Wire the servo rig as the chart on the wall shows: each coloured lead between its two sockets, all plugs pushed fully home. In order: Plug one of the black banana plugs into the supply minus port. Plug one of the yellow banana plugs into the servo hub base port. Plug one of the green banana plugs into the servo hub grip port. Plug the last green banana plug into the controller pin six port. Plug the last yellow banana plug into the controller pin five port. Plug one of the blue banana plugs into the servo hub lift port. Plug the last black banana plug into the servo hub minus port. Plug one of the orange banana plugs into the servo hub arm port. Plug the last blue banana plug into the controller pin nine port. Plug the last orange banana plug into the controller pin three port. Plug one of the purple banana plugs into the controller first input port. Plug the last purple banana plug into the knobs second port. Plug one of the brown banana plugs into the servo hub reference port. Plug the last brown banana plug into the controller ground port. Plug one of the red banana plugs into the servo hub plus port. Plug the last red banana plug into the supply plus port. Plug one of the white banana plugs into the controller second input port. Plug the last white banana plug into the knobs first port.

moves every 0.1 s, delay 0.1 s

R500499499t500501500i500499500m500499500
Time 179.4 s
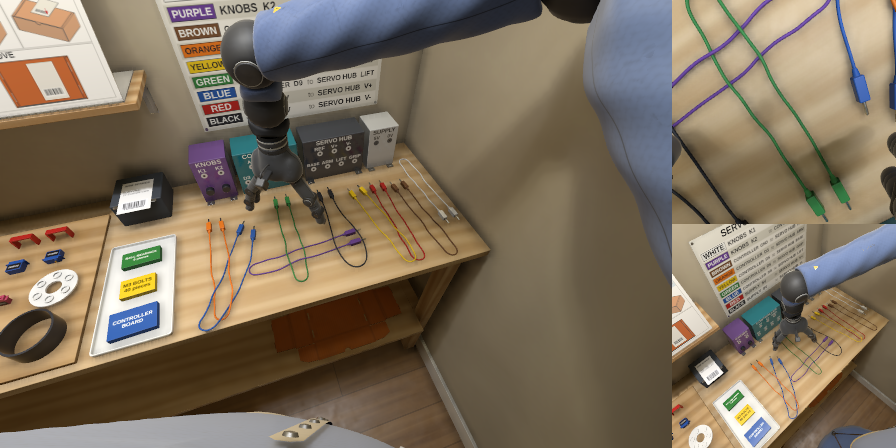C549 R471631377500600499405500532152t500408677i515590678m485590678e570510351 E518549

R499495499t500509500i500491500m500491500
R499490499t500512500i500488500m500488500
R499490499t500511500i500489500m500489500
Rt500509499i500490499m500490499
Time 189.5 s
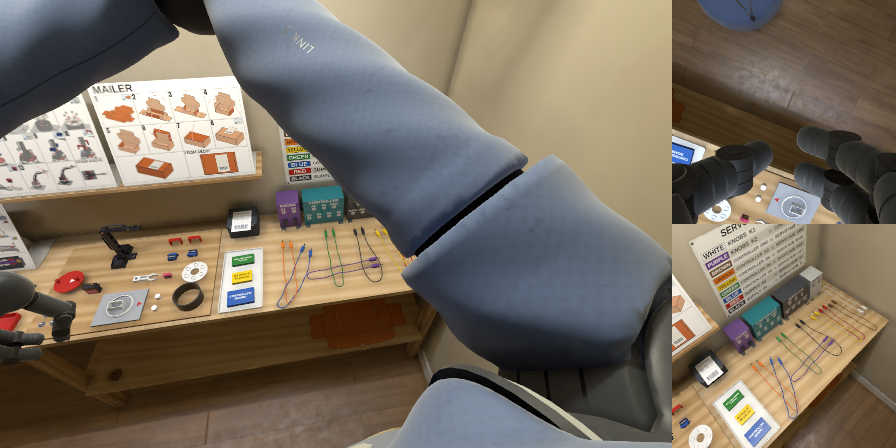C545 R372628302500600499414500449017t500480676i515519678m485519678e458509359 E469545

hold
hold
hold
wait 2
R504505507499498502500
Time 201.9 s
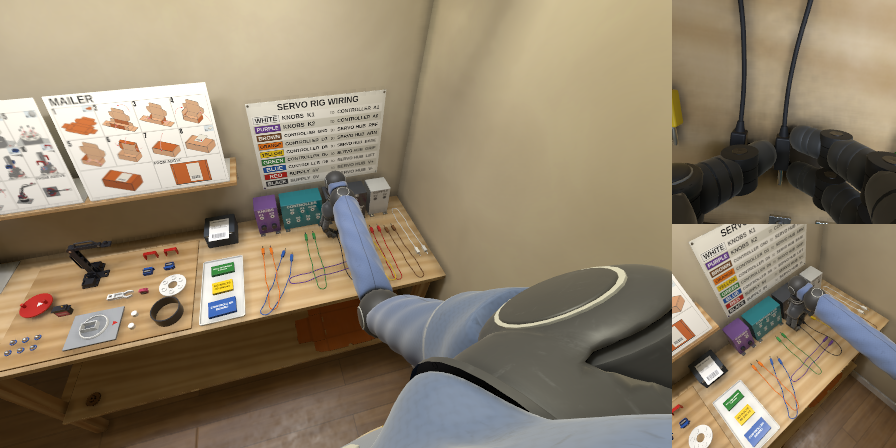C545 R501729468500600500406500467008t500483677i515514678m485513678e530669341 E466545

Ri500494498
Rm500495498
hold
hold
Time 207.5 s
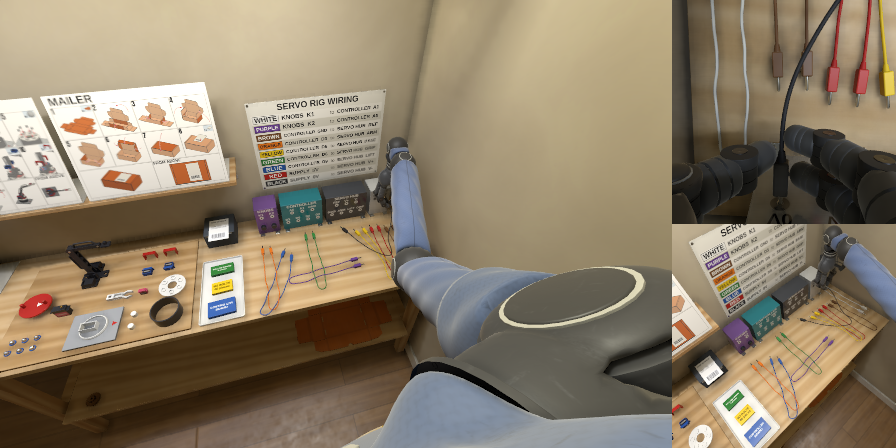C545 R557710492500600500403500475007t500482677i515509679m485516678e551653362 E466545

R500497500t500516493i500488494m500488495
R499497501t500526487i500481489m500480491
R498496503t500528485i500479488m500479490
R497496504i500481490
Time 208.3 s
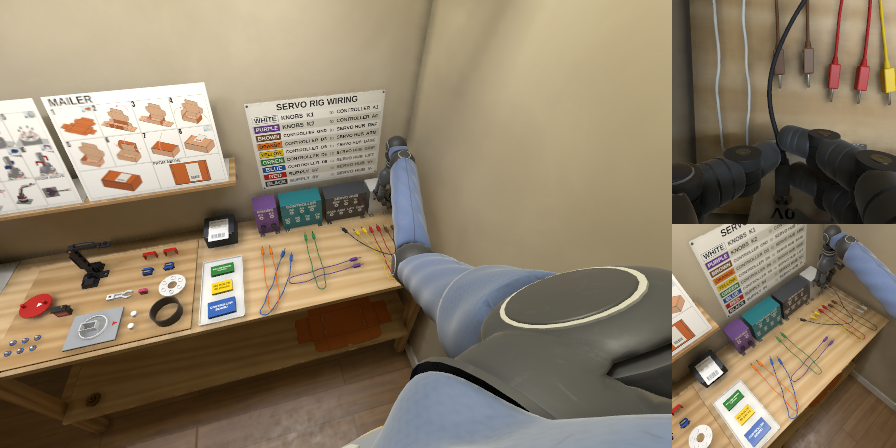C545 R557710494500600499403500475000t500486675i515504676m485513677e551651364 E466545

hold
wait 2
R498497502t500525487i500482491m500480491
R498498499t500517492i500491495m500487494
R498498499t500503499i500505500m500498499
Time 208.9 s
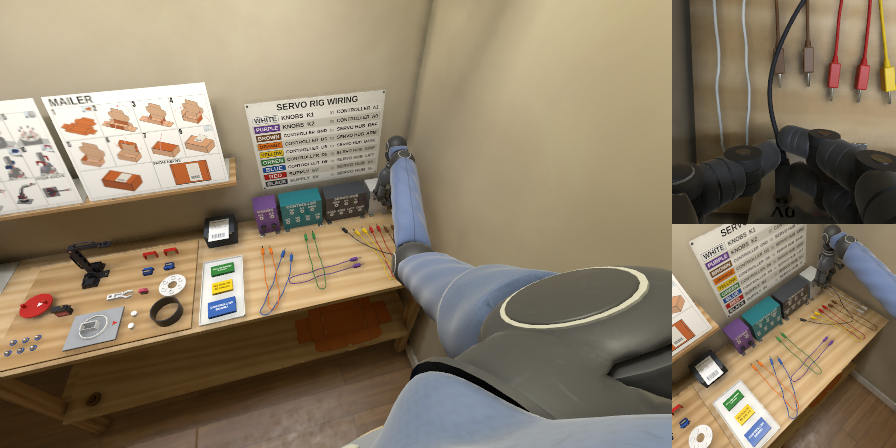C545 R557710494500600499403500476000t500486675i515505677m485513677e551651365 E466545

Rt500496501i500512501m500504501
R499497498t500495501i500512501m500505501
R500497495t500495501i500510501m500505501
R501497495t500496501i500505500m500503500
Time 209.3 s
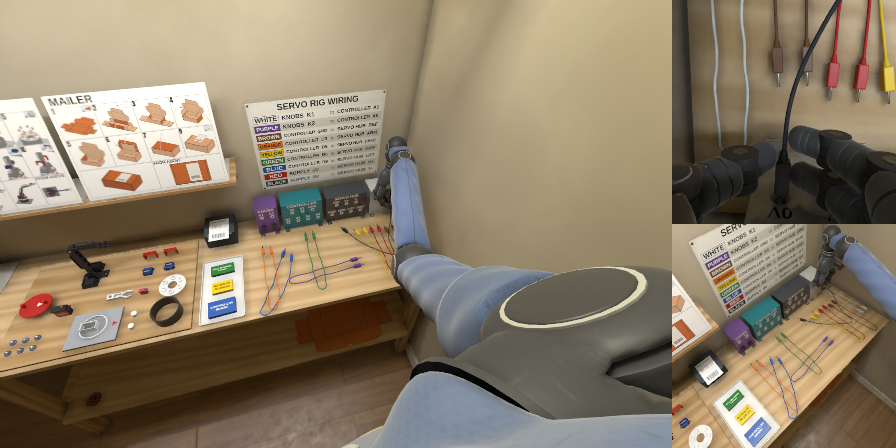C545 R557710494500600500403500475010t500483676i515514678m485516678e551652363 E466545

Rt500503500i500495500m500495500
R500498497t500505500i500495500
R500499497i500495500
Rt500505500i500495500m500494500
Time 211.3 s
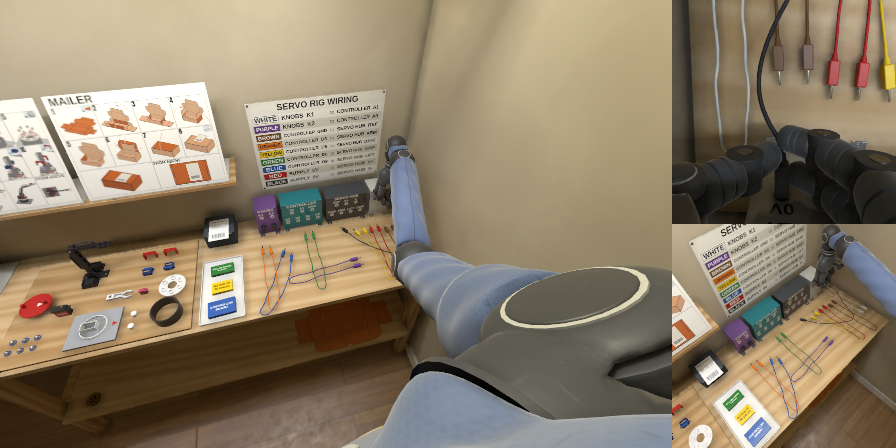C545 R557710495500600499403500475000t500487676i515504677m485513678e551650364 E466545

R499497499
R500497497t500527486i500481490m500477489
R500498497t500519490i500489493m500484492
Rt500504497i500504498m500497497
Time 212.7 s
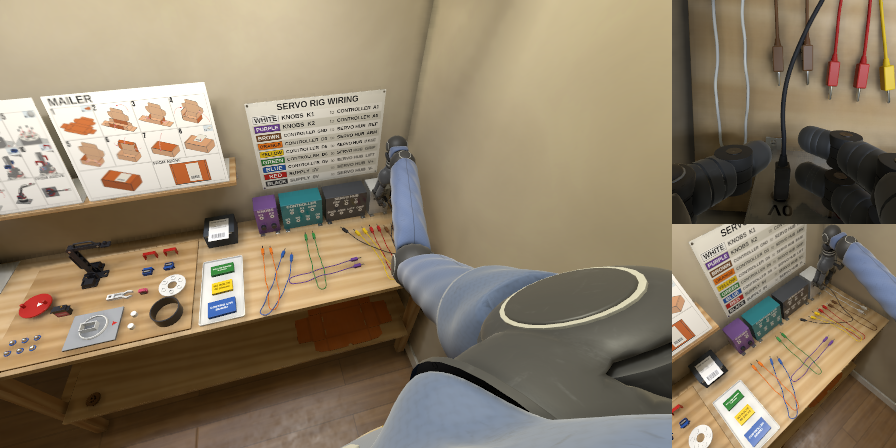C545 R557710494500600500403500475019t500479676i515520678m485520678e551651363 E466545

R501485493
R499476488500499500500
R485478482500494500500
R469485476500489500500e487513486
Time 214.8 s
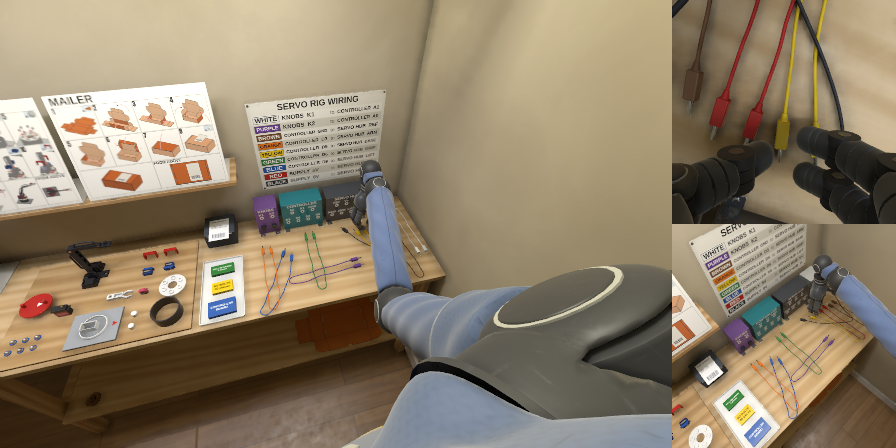C545 R532722472500600500415500448015t500481676i515518677m485518678e540669342 E466545

R500515499t500506498i500496499m500496499
R500511499t500501500i500501501m500500501
R500505499t500497501i500501501
hold
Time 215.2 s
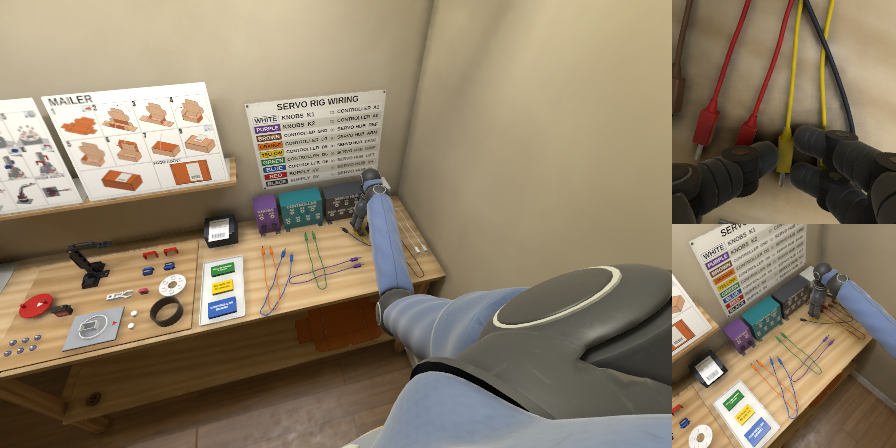C545 R533730471500600500415500448009t500485675i515517677m485515677e541669341 E466545

Rt500499500i500500501m500499500
Rt500504499i500498499m500497499
Rt500506498i500496498m500496498
hold
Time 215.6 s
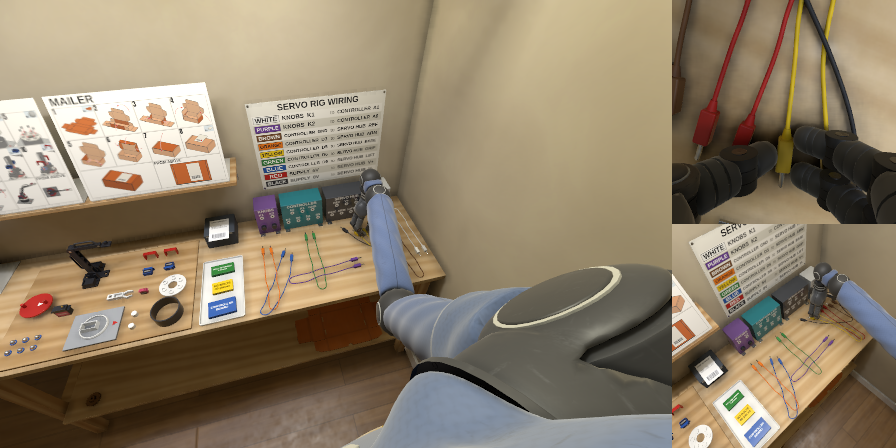C545 R533730472500600500415500448010t500483675i515517677m485516677e542669342 E466545

Ri500496499m500496499
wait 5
R499500498t500507497i500495498m500495498
R499499498t500508497i500494498m500494498
hold
hold
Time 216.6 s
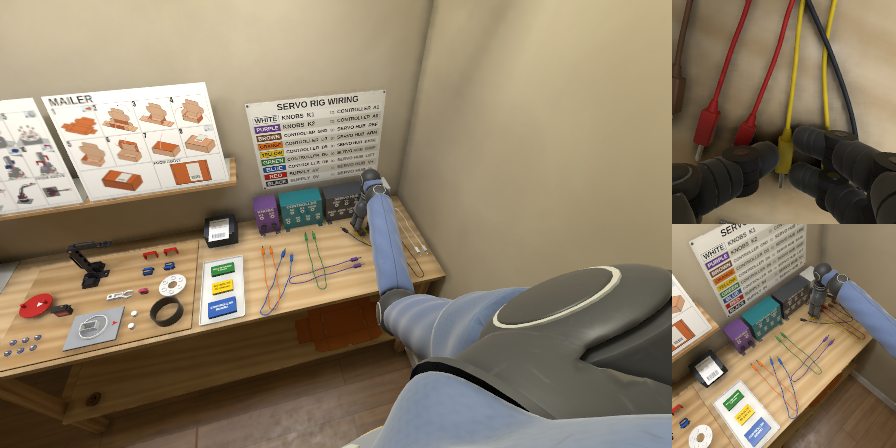C545 R533730472500600500415500448007t500485675i515515677m485514677e542669341 E466545

hold
R497489498
R492480497
R479477494
R465481492500501500500
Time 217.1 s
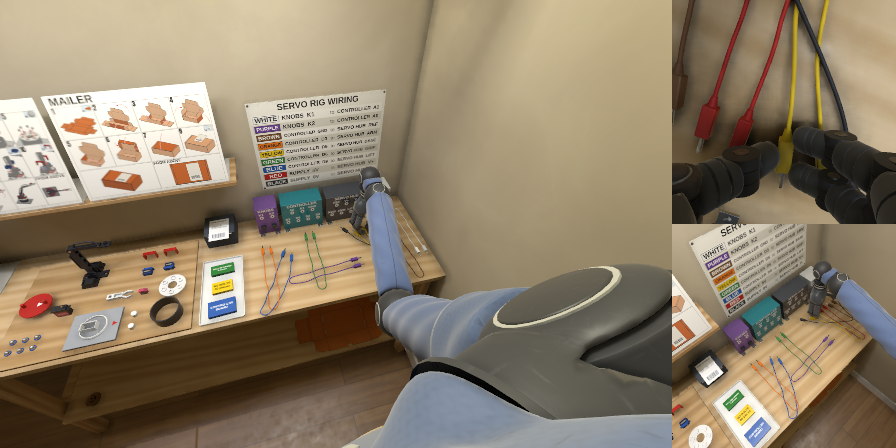C545 R531726471500600500415500448007t500485675i515515677m485514677e540669341 E466545

R455487496500507500500
R452492501500512500500
R454496508500514500500
R459498513500513500500
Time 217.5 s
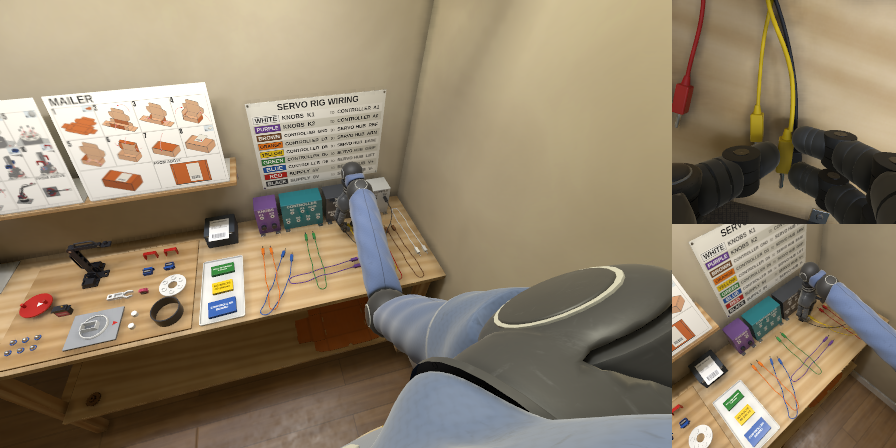C545 R513721470500600501410500456007t500485675i515515677m485514677e534669341 E466545

R472497516500508501500
R485497517500504501500
R494497510
hold
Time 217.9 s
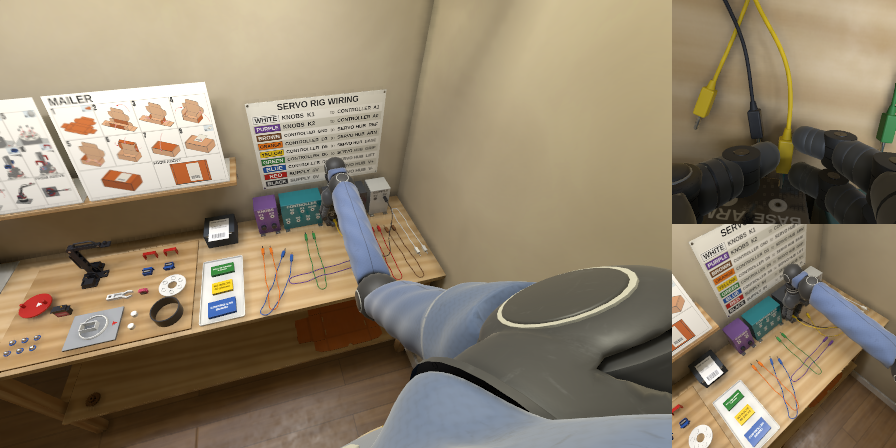C545 R501721477500600500405500469007t500485675i515515677m485514677e529662349 E466545

hold
hold
R500499504
R499499508499500500500
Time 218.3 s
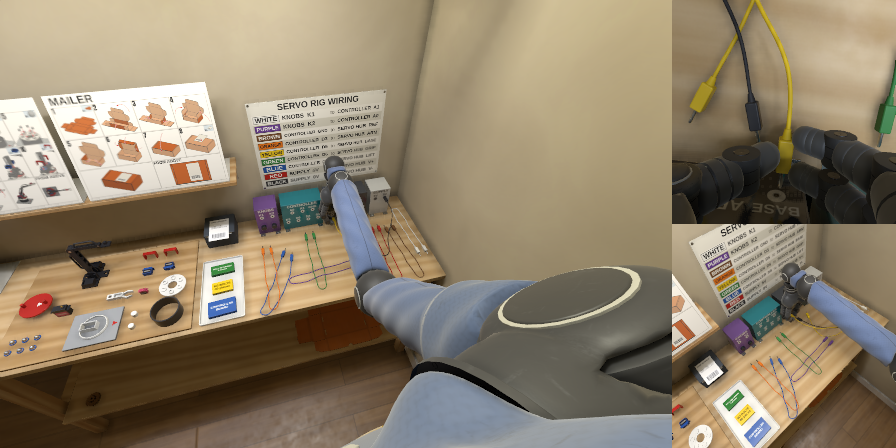C545 R500720478500600500405500469007t500485675i515515677m485514677e528661350 E466545

R498498508
R498498506
hold
hold
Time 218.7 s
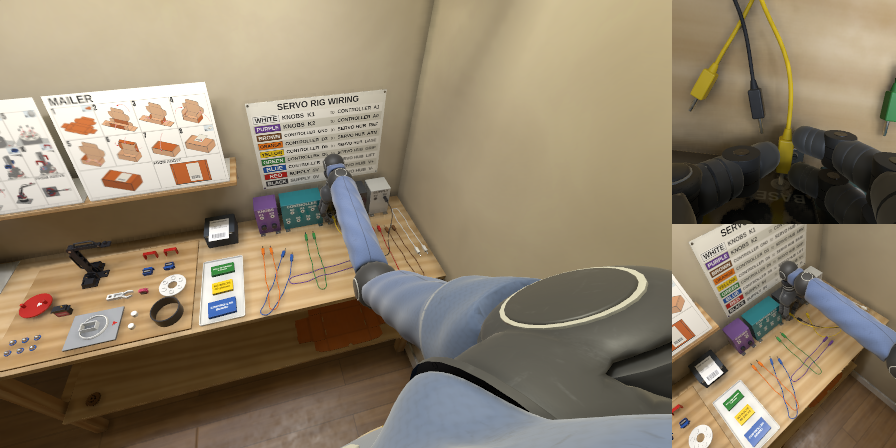C545 R500721481500600498405500469007t500485675i515516677m485514677e527658354 E466545

R499498499
hold
hold
R499498501t500511496i500492497m500492497
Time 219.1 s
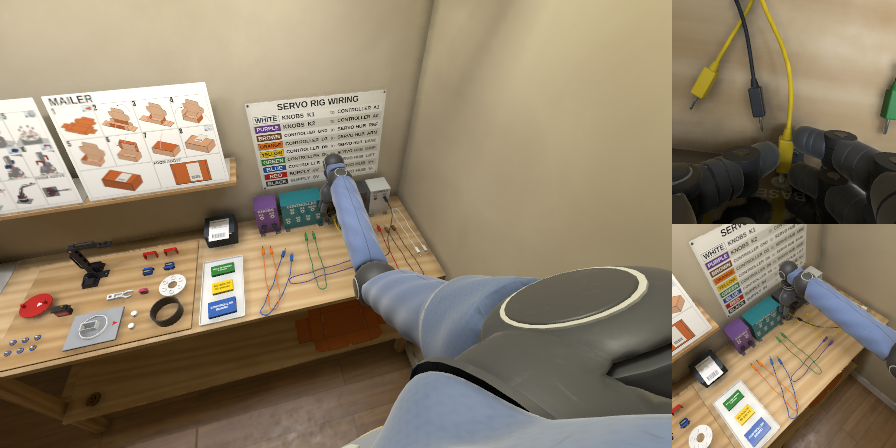C545 R500721482500600499405500469007t500485675i515516677m485514677e527658354 E466545

R499498502500499500500t500519491i500485494m500485494
R499497504500498500500t500523488i500481492m500482492
R498497504500497500500t500523488i500480492m500481492
R498497503500498500500t500523488
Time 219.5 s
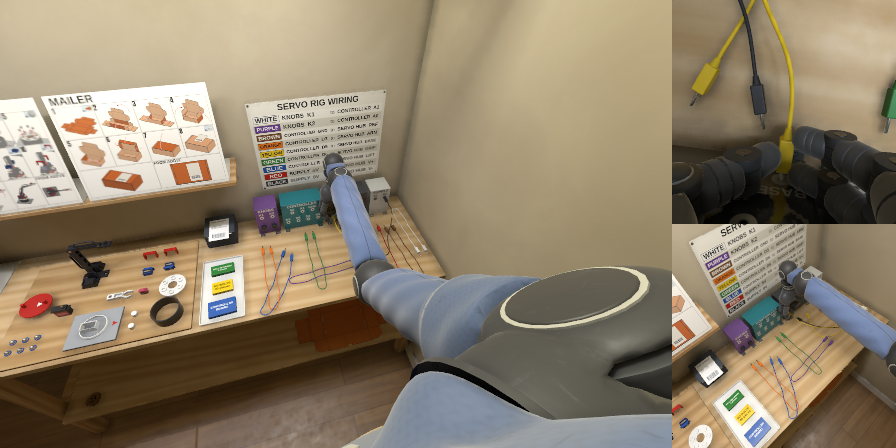C545 R499721483500600499406500467006t500486675i515515677m485514677e527657355 E466545

Rt500518491i500485494m500486494
R499497501t500506497i500495498m500495498
R499497499t500499500i500501500m500501500
R499498499
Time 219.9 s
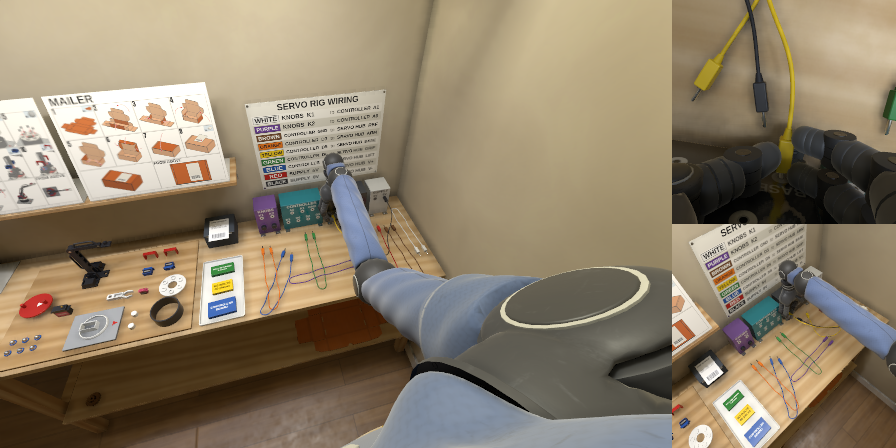C545 R499721483500600499406500465006t500486675i515515677m485514677e527657356 E466545

Rt500501500
hold
R499499498
R500500490500506500500i500499499
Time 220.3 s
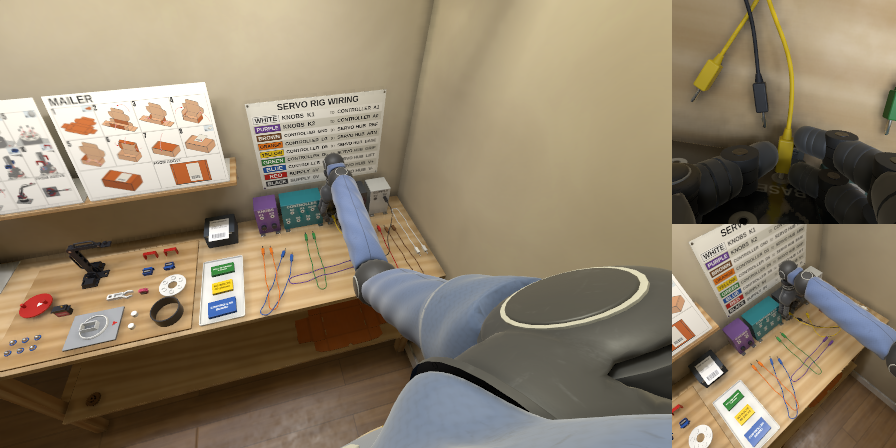C545 R499721482500600499406499465009t500484675i515517677m485514677e527657355 E466545

R502502483501510500500i500499500m500499500
R502501486501507500500t500510496i500492497m500492497
R501500493t500520491i500485495m500484494
Rt500524488i500482492m500480491
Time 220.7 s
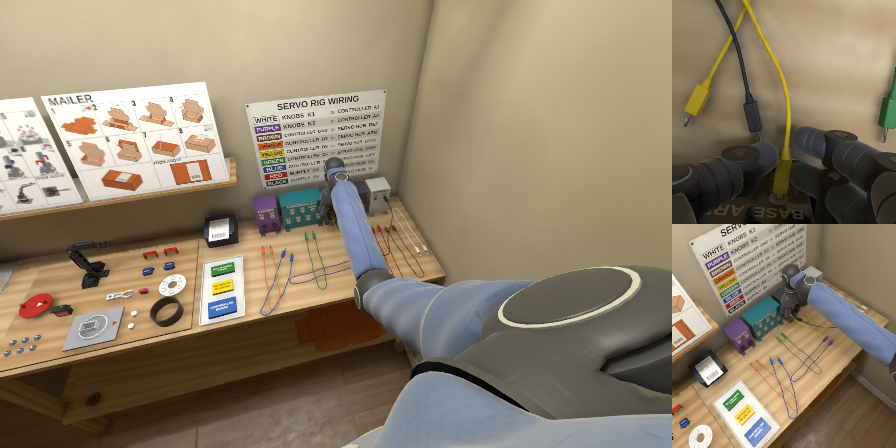C545 R500722478499600500403499474007t500485675i515515676m485515677e528662350 E466545

Rt500518491i500488495m500483493
Rt500513494i500493497m500486495
Rt500507497i500497499m500490497
R499498499
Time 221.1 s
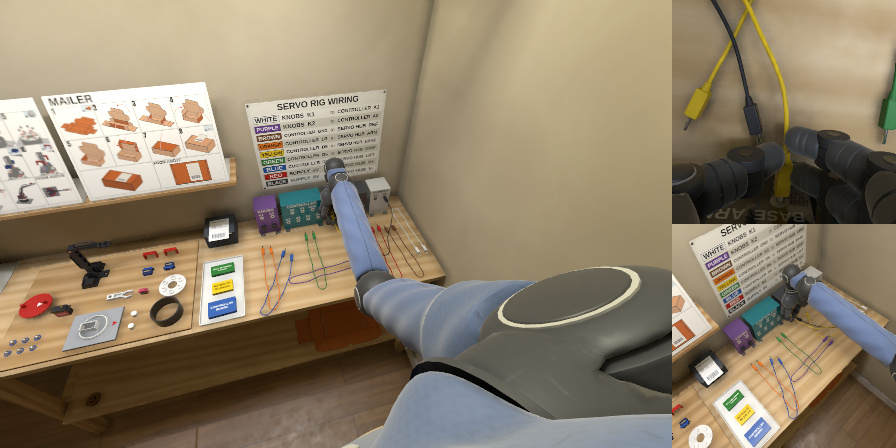C545 R500722478499600500403500474001t500489674i515510675m485515677e528662350 E466545

R499498500
R499498502t500508497
R499497504t500511496i500494498m500488496
R498496505t500514494i500492497m500485495
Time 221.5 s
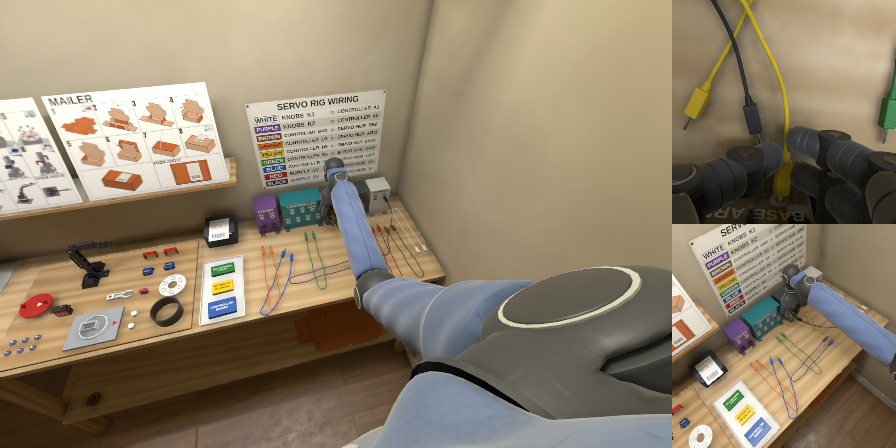C545 R500722478500600500403500474003t500488674i515511676m485515678e528661350 E466545

R497496506t500517492i500489495m500483493
R497497506t500519490i500487494m500480491
R497497507t500522488i500485493m500478490
Rt500523488i500485493m500477490
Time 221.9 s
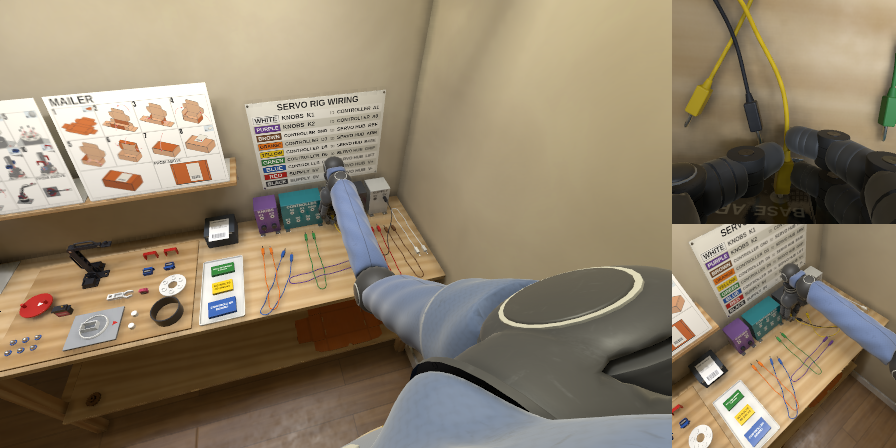C545 R500722480500600499403500474001t500489674i515510676m485515678e528660353 E466545

Ri500485493
hold
hold
R498498502
R499499500t500517491i500490495m500481492
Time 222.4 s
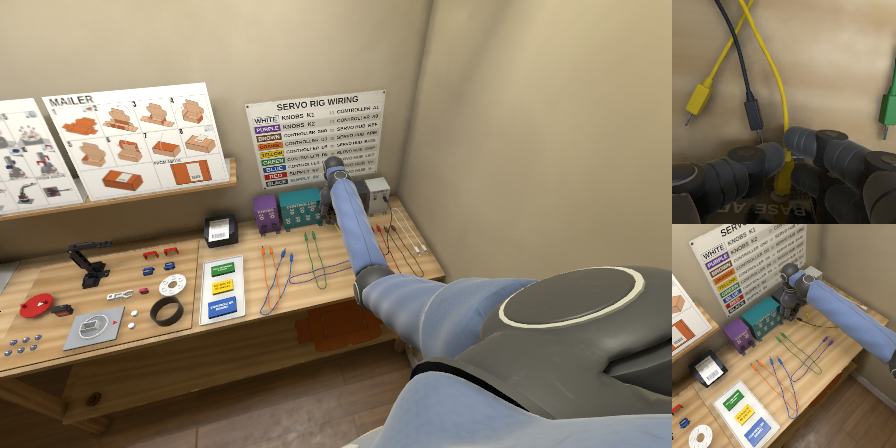C545 R499722480500600499403500474000t500489674i515509675m485515678e527660353 E466545

Rt500505498i500499500m500492497
R499498500t500494502i500507502m500501500
R499498498t500492502i500509502m500502500
R500499496t500492502i500508502m500503500
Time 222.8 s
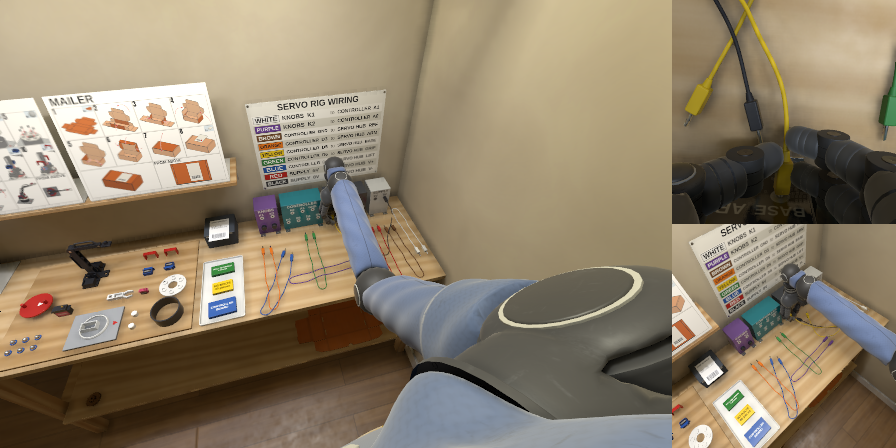C545 R500722479500600500403500474004t500487675i515511676m485516678e528661352 E466545

Rt500494502
R500497497t500502501i500497501m500496500
R500497497t500505500i500495500
Rt500506500m500495500
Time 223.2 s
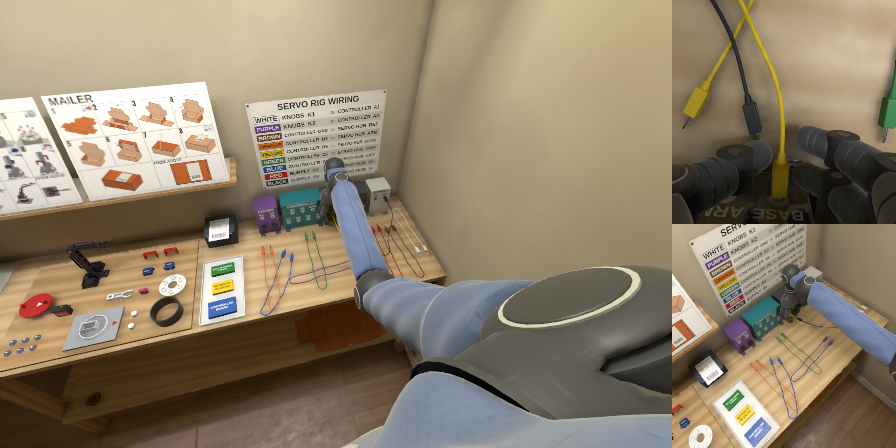C545 R500722478499600500403500474016t500480677i515518678m485518678e528661350 E466545

Rt500506500i500494500m500495500
R500499499t500501500i500495500m500499500
Ri500495500
R500498499t500507497i500497498m500495498
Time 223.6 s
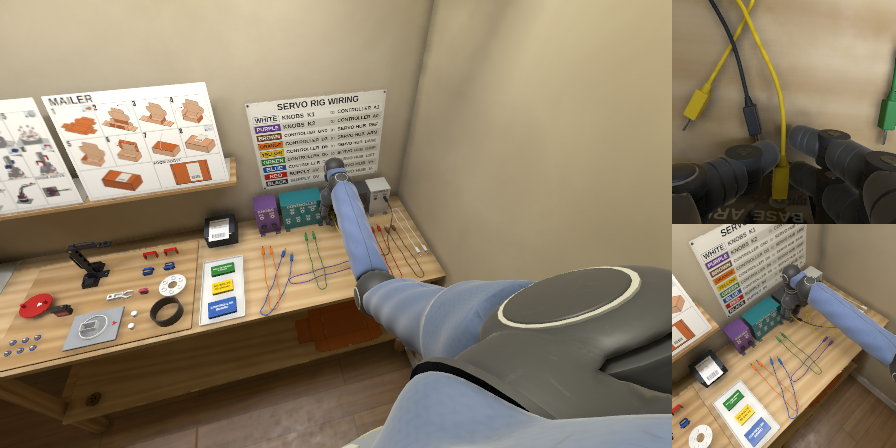C545 R500722478499600500403500474005t500485678i515511678m485514679e528662350 E466545

R500498500t500518492i500489495m500486494
Rt500527486i500482491m500479490
R499497502t500529484i500480490m500476489
R498496504
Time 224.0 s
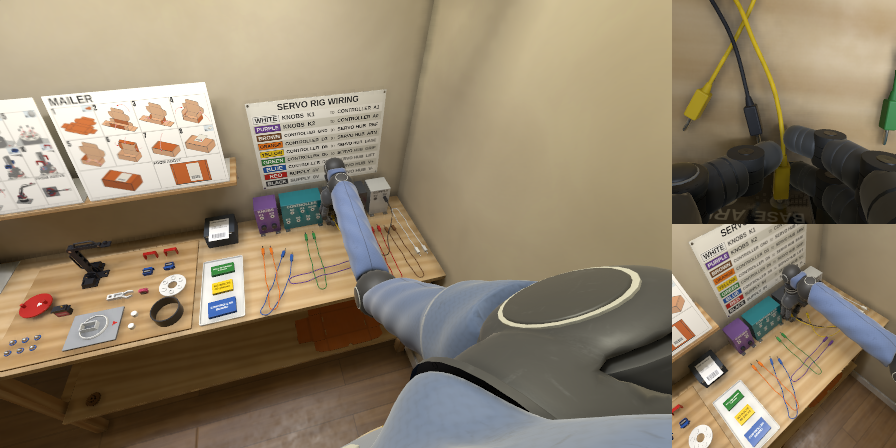C545 R500722478500600500403500474001t500488676i515508677m485513678e528661350 E466545

R497495505
R497495506
R497496506
R497496505
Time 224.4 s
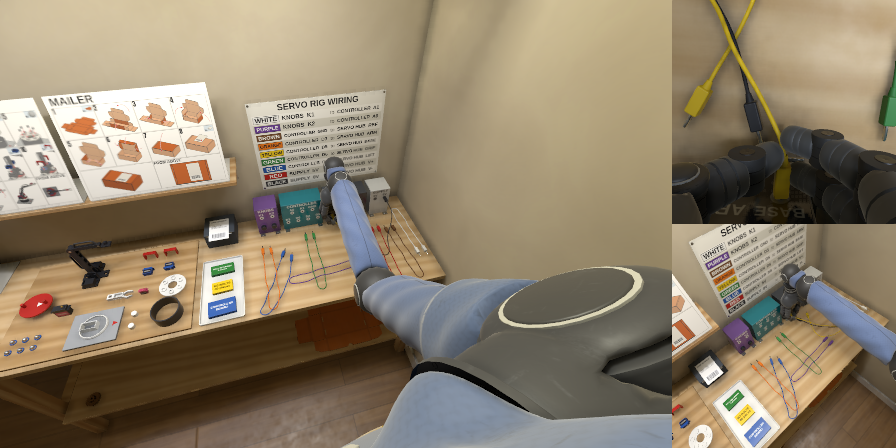C545 R500722479500600500403500474000t500488676i515507676m485513678e528660352 E466545

R498495504501500500500
hold
hold
hold
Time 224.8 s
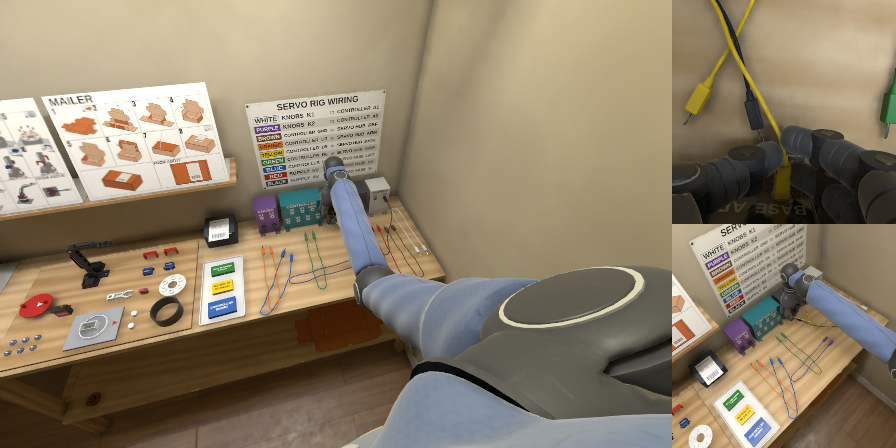C545 R500722480500600499403500475000t500488676i515507676m485513678e528660353 E466545

R499497500
R500497497t500527485
Rt500519490i500490494m500483492
Rt500503497i500503499m500496497
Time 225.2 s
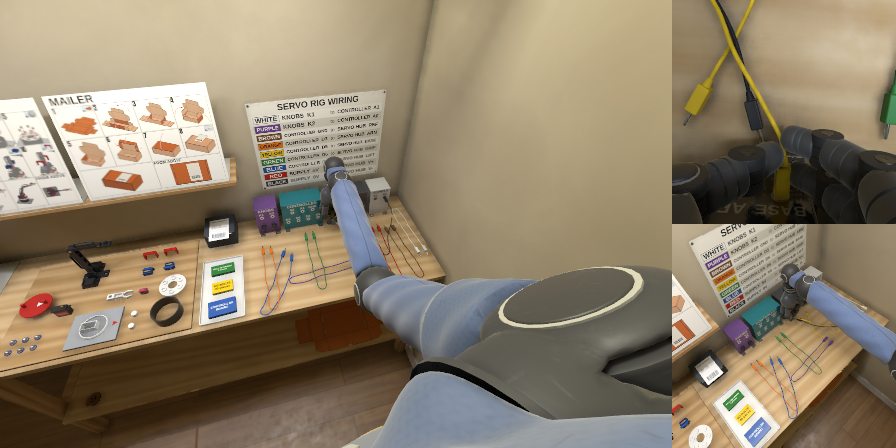C545 R500722479500600500403500475000t500488676i515507676m485513678e528660351 E466545

Rt500492500i500512501m500505499
Rt500490501i500512502m500506500
R500497499t500491501i500511502m500507500
Rt500495501i500505501m500504501
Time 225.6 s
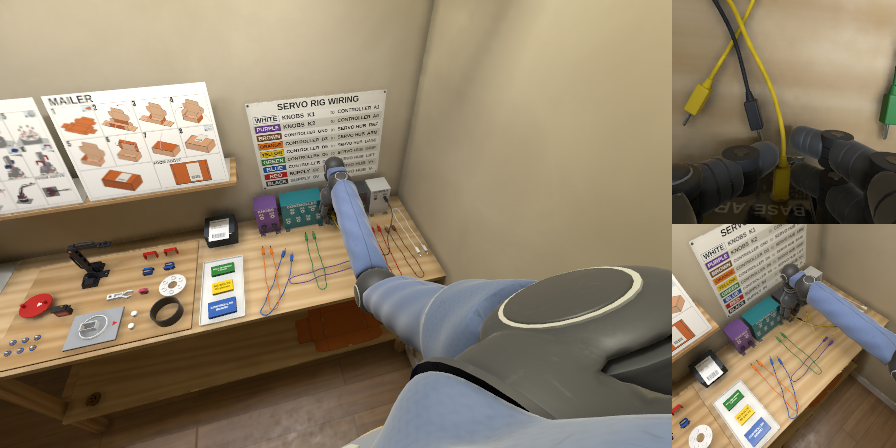C545 R500722479500600500403500475011t500483676i515516677m485517677e528661351 E466545

Rt500499500i500501500m500501500
hold
Rt500501500m500499500
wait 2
R500496497
R500486494
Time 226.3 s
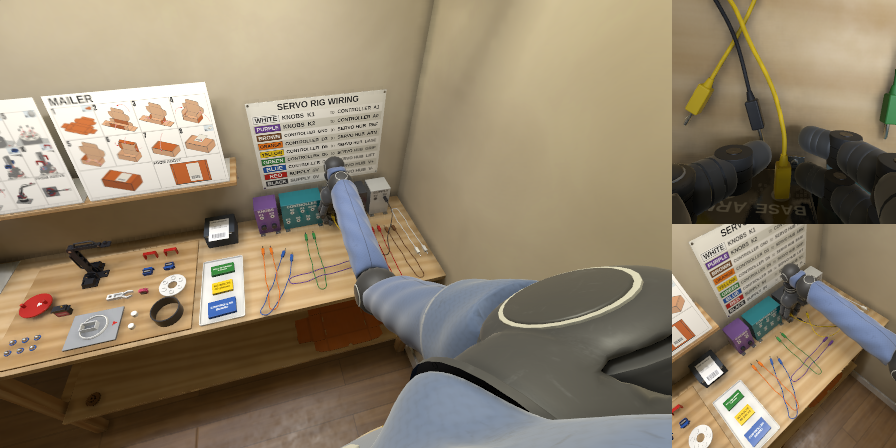C545 R500722479500600500403500474019t500479677i515520678m485520678e528661351 E466545

R498477491
R485478487500499500500
R470485484500498500500
R459493484500497499500
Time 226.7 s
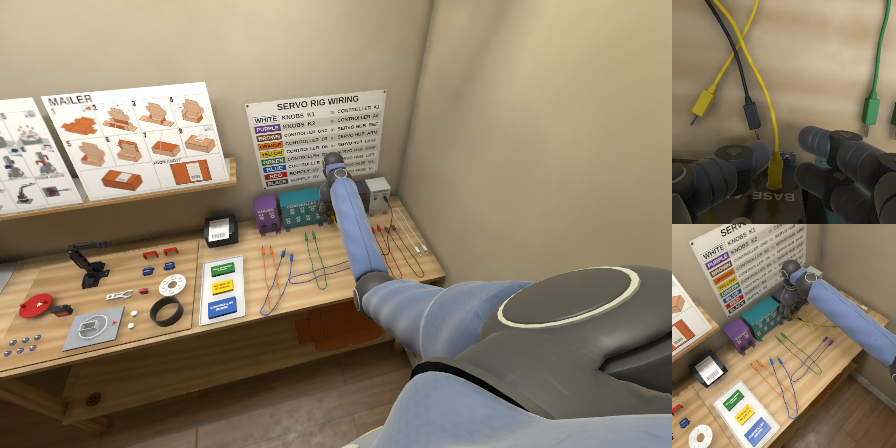C545 R497715476499600501403500474019t500479677i515520678m485520678e527662348 E466545

R456498486499497499500
R464500489499498500500
R476500492500498501500
R488499495
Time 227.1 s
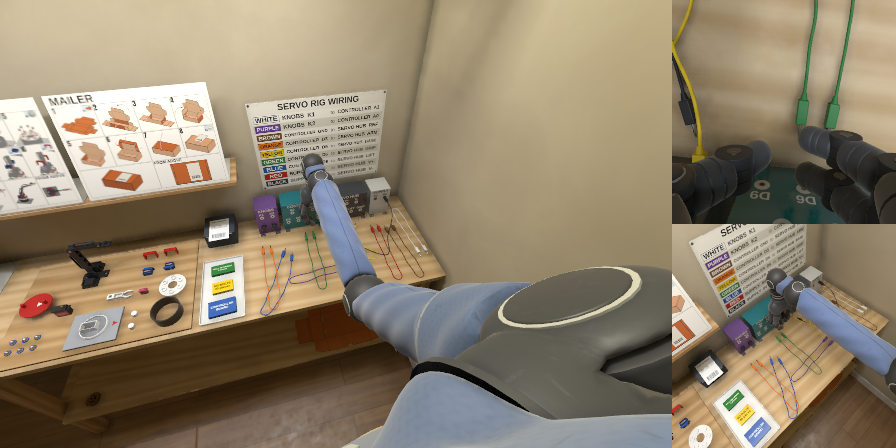C545 R480714470501600500405501470019t500479677i515520678m485520678e521662347 E466545

hold
hold
hold
R502506492
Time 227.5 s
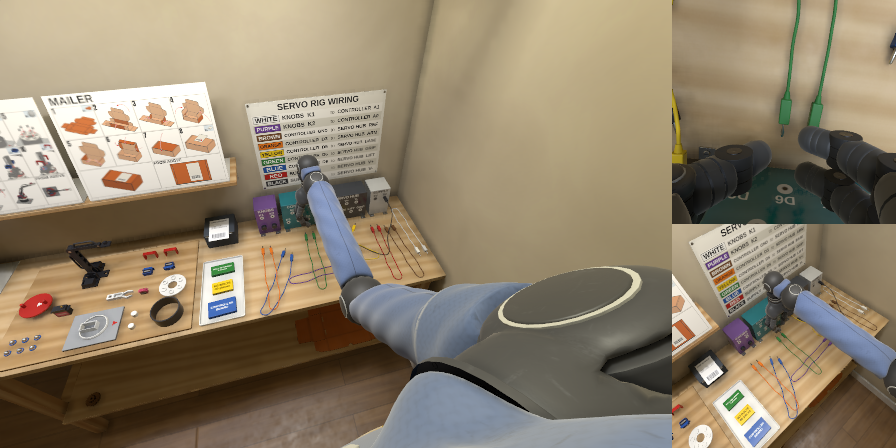C545 R477714469500600500405500469019t500479677i515520678m485520678e519663346 E466545

R503514486
R503519486
R502519490
R501520494
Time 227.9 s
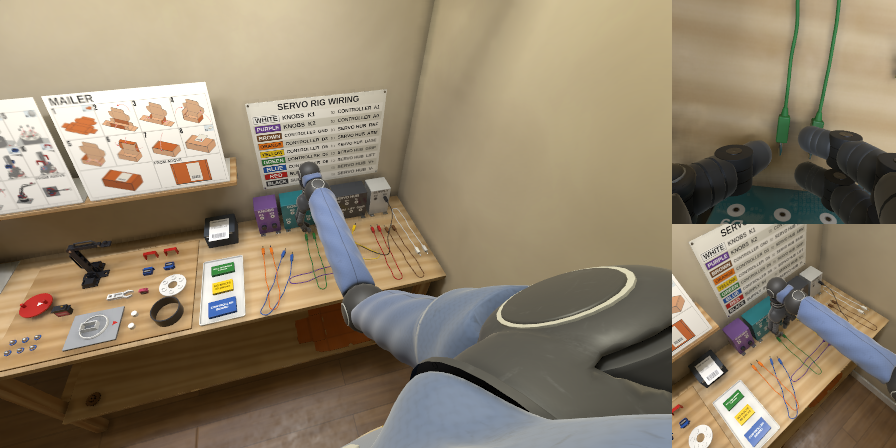C545 R478720465500600500405500469019t500479677i515520678m485520678e521666342 E466545

R500520497
R500516499
R500511499
R500505498
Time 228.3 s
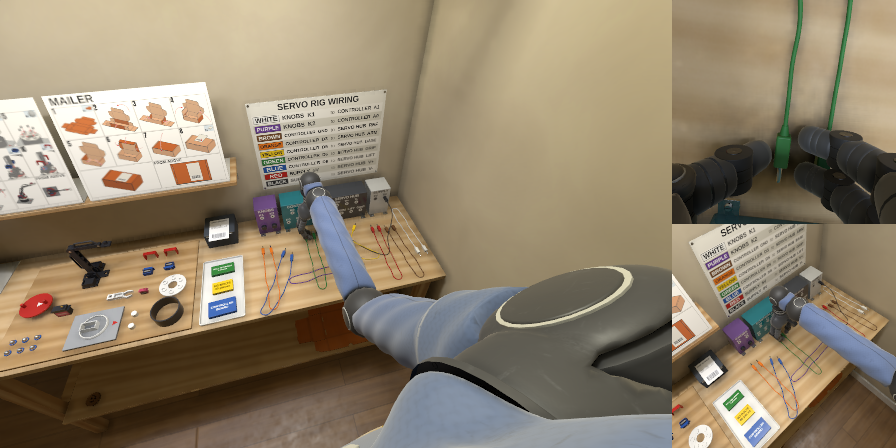C545 R479729464500600500405500469018t500479677i515520678m485519678e521667340 E466545

Rt500504500i500496500m500496500
Ri500495500
Rm500495500
Rt500505500i500495500m500495500
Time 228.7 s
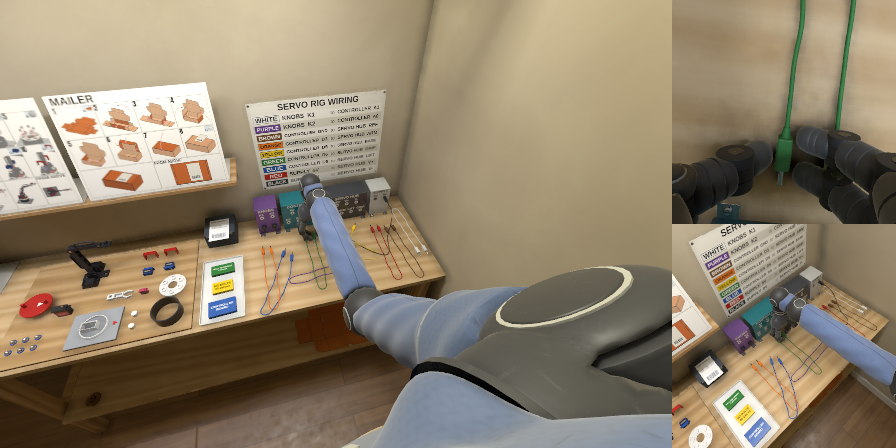C545 R479730465500600500405500469015t500480676i515518678m485517678e521667341 E466545

Ri500495500m500495500
Rt500505500i500495500m500495500
Rt500502499i500499499m500499499
Rt500505498i500498499m500498499
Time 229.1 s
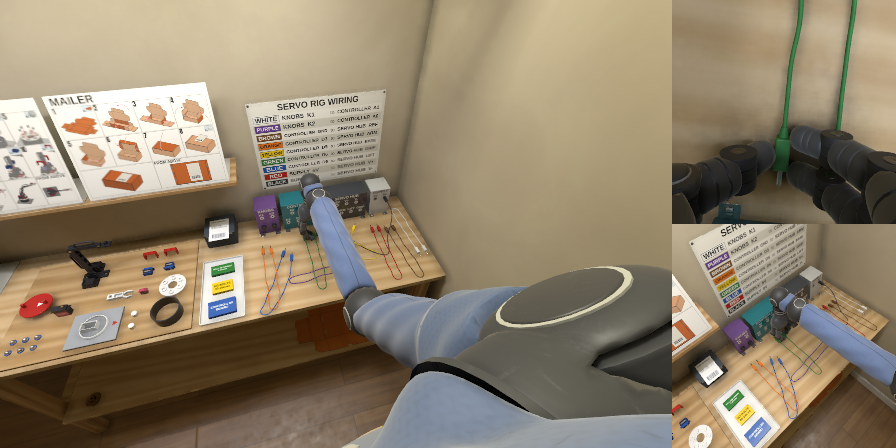C545 R479730465500600500405500469009t500482677i515513679m485513679e521667341 E466545

Rt500508497i500496498m500496498
Rt500509497i500495498m500495498
hold
Ri500494498m500494498
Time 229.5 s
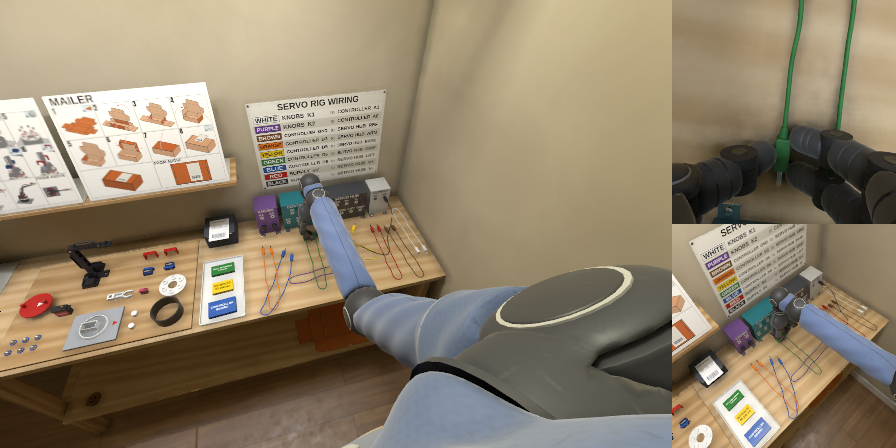C545 R479730465500600500405500469008t500483676i515513678m485512678e521667341 E466545

hold
Rm500495498
hold
R499500498t500510496m500494497
R500492498t500514494i500491496m500491496
R503481499i500490496
